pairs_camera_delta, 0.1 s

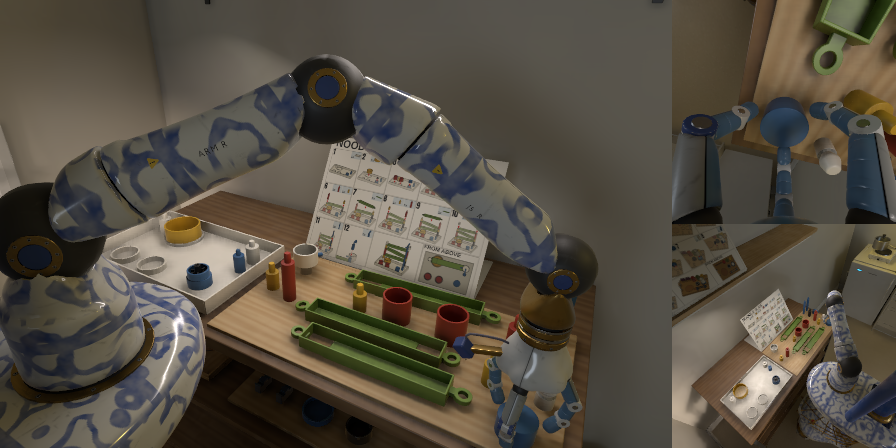R 255 272 614, 0 89 45, 65 -34 68, 66, tips 0 -41 147, 35 21 146, -36 21 147. Base. Camera 554, 0 -90 -44

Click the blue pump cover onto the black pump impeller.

position x=+0 y=+0 z=+0 grip=-13 thumb thumb_x=+0 thumb_y=+9 thumb_z=+0 index index_x=-7 index_y=-4 index_z=+0 middle middle_x=+7 middle_y=-4 middle_z=+0 | base forward=+0 left=+0 turn_left=+0.0
